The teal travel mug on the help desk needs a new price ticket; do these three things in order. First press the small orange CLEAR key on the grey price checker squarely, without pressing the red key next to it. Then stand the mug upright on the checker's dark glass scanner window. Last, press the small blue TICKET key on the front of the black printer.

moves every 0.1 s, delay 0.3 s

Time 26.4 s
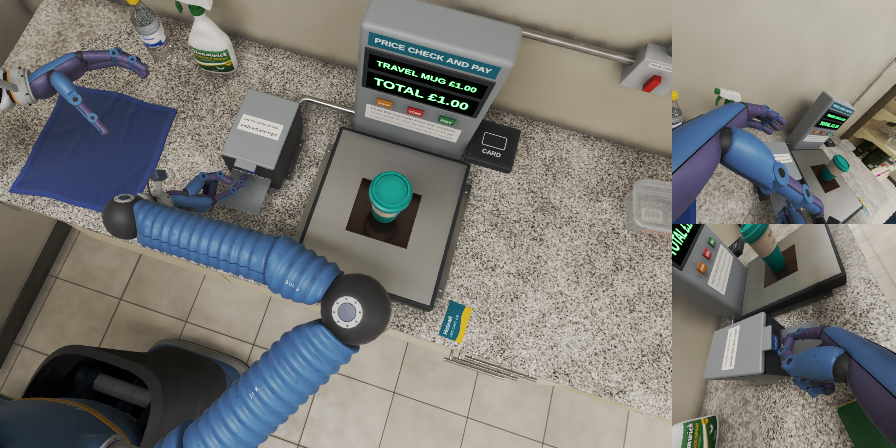C573 R427749360518535592575556464000t535590607i530618642m506530567r492529561e504696271 L401690367589529464463498407116t515527639i523389642m506389642r489389637e255757356

R501500503
R502501503
R502501503
R502500504
R502499504e501507503
R503498504e502507502
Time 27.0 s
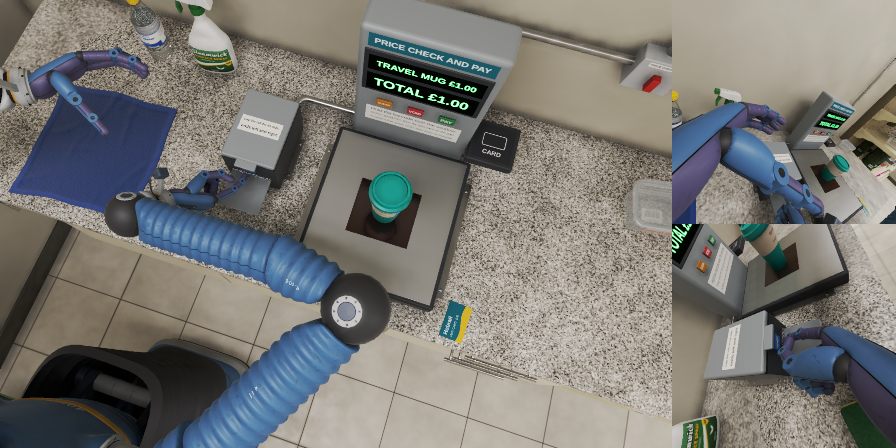C573 R428750362518535592575556464000t535590607i530618642m506530567r492529561e504696272 L401690367589529464463498407116t515527639i523389642m506389642r489389637e255757356

R503498504e502507502
R502497504
R501498503
R501498502
R501499502501499500500
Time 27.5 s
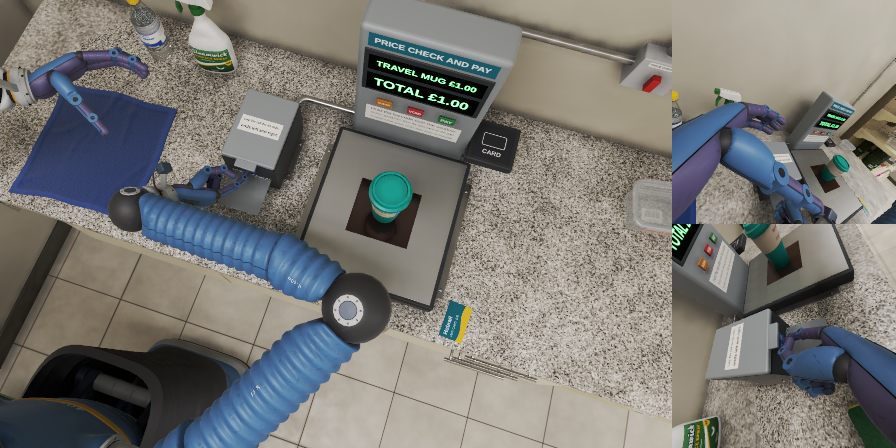C573 R429750365519535592575556464000t535590607i529619642m506530567r492529561e505698272 L401690367589529464463498407116t515527639i523389642m506389642r489389637e255757356

R502499502
R501499499500500500500i501498501
hold
Ri501498501
hold
Ri501498501
